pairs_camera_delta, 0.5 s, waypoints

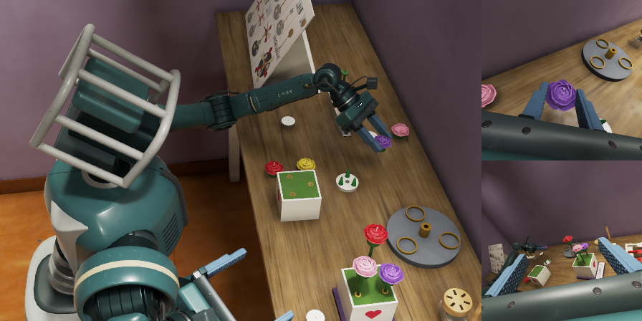R 31 193 937, 79 -38 48, 58 71 -39, 110. L 350 -47 1524, 65 76 7, -60 57 -56, 42. Base. Camera 1944, 0 -70 -71

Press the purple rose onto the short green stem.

R: position x=+0 y=+0 z=+0 | L: position x=-73 y=-86 z=-2 rotation rx=-0.3 ry=-14.2 rz=-14.6 grip=-12 | base forward=+0 left=+0 turn_left=+0.0
